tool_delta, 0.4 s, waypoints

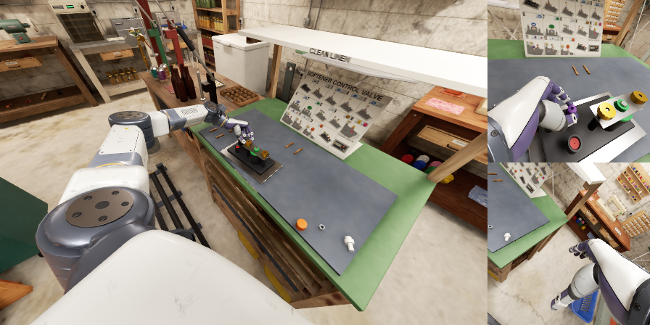R 420 207 -97, 0 100 0, 60 0 80, 96, tips 15 -12 123, 21 106 124, 4 106 125, -13 107 122, -28 104 102. L 23 492 587, 44 71 -56, -79 0 -62, 6, tips 17 -32 124, 16 -61 125, 6 -45 63, -11 -43 56, -22 -42 51. Base. Head 37 47. Camera 1402, 0 73 68, 100 0 0

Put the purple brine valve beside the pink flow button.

L500500500500500500507t500505500i500495500m500500500r500500500l501501500 B500500500 E500500
